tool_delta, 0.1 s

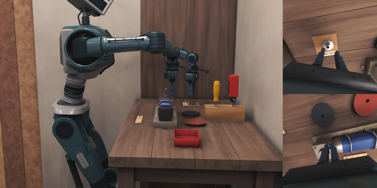R 160 328 1781, 0 100 1, -8 1 -100, 8. L 299 373 2023, 0 100 0, -45 -1 -89, 32. Base. Camera 448, 0 18 98, 100 0 0

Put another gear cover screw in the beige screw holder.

R480512471500500500497 L500500500 B500500500
